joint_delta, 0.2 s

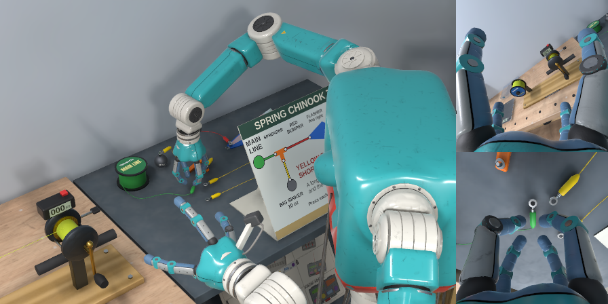R joints 66 67 -85 96 85 -66 -80, 452 -359 44, 0 0 -100, -56 83 0, 26, tips 0 -20 123, 21 0 123, 0 20 123, -20 0 123. L joints 6 56 33 130 -75 56 -102, 394 322 431, 66 -75 -7, -74 -67 5, 126, tips 0 73 123, 73 0 123, 0 -73 123, -73 0 123. Torso joints 532. Base. Camera 278 1261 1258, 4 -82 -57, -100 -3 -3

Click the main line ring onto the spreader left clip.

R504492474492499523520499i500500499m500499500r500500499 L502502501499501500502500 T498 B500500500
